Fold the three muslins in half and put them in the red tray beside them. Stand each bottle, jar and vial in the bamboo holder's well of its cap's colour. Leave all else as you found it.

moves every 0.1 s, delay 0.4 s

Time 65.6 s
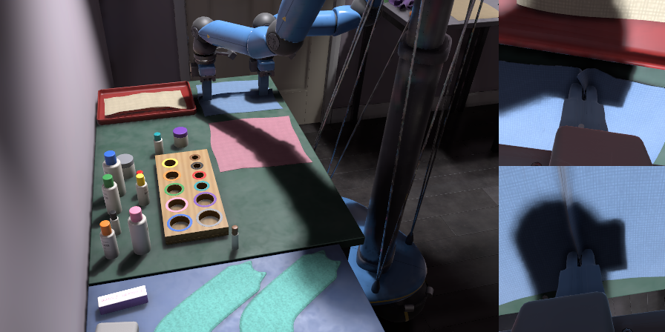C536 R513692611500600500480500598002e592625622 L467692601500600500480500598002e524617548

R500487500 L500487499
R500485500 L499486500
R500483500 L500484500
R500482500 L500482500501500500500
R500480500 L500479500
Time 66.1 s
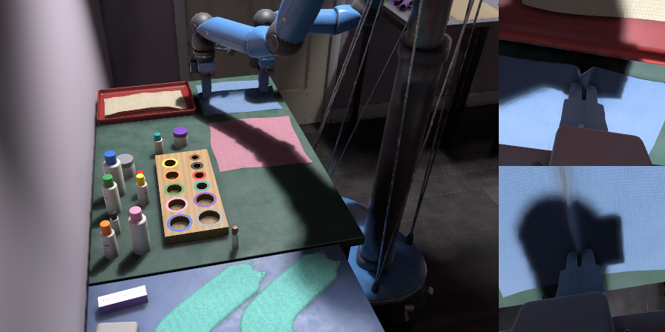C536 R514689611500600499480501598002e593625622 L467688601501600500480500598002e524618547

R500477500501500500500 L500477499
R500473500 L499474499
R499471500 L499471500
R499472500 L498472500
R498475499 L497475500
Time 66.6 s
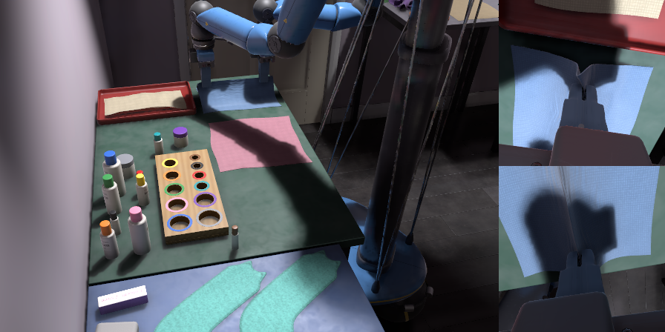C536 R513679611500600499480501598002e593625622 L467679601501600501480499598002e525618546

R495481499 L494481499
R491488500 L490487499501500500500
R482492502502499500500 L482491500503499501500
R475494503503498500500 L475494501505498501500
R472494503504499500500 L472495501506499501500
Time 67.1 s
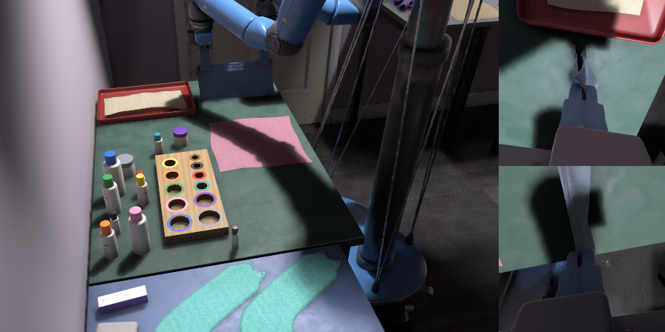C536 R513664611499600500480500598002e590625622 L466664601501600501480499598002e524618547

R472493502504499501500 L471493500506499502500
R474492501504499501500 L473492500506499502500
R476491501504499501500 L476491501507499502500
R476490502505500502500 L476490500507499502500
R476490501506500502500 L476490500507499502500
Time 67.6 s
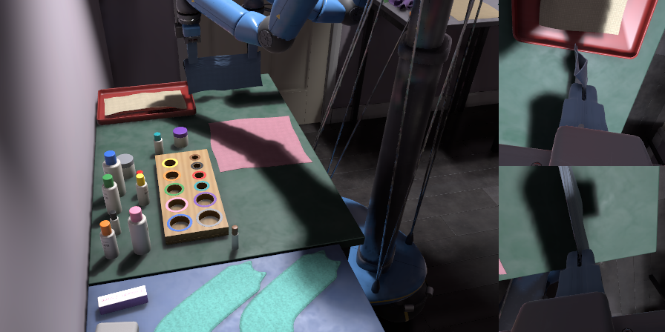C536 R502659612499600504479496598002e578623620 L456659601500600507479493598002e518615548

R476490501506499501500 L476490501507499502500
R476489501505499501500 L475489500507500502500
R476489501505500502500 L475489500507500502500
R476489501506500502500 L476489500508499503500
R477488501506500501500 L477488500508499503500
